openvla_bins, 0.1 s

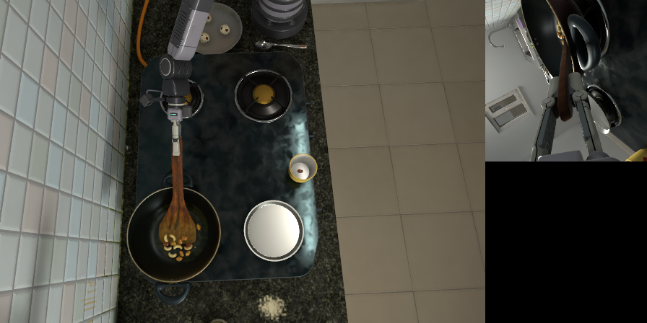R -167 -34 865, -3 97 25, 3 -25 97, 6. Camera 1083, 0 -27 -96

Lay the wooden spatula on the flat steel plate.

129 123 125 132 128 128 0
